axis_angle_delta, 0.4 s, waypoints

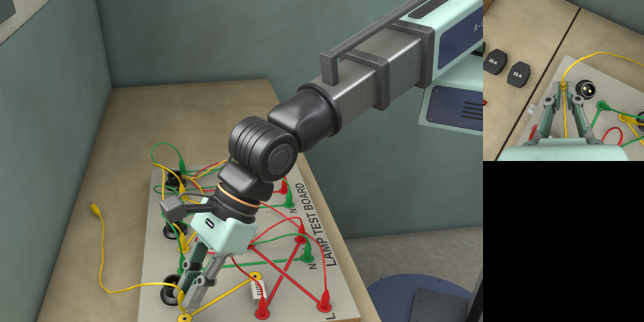R 378 624 46, 26 51 -82, 89 -46 0, 10. Base. Camera 119 967 528, 38 -76 -53, -90 -44 -2

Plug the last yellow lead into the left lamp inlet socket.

position: 0.0 0.0 -0.5; rotation: -0.55 0.67 -0.50 0.1; gripper: 0.0
